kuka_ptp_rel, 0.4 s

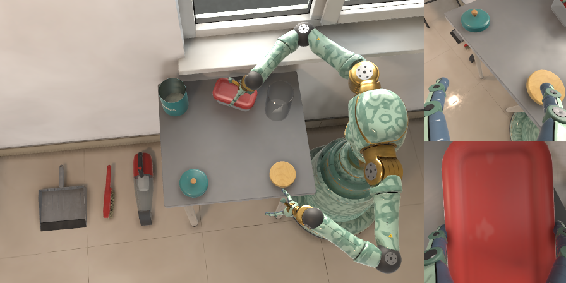R joints 88 57 -91 99 60 -73 163, 489 -261 68, 37 -17 -91, -42 -91 0, 83, tips 0 -49 96, 0 56 92. L joints 31 85 -21 129 89 -46 89, 399 210 178, 56 -50 -66, -66 -75 0, 83, tips 0 50 96, 0 -49 97. Torso joints 271. Camera 588 570 1839, 0 -34 -94, -100 8 -3

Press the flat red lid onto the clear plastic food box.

R: PTP_REL {A1 -1.04, A2 -0.32, A3 -0.18, A4 -0.66, A5 -0.77, A6 0.97, A7 0.21}
R: GRIP(80.0)
L: PTP_REL {A1 0.06, A2 -0.12, A3 -0.01, A4 -0.06, A5 -0.04, A6 -0.12, A7 -0.01}
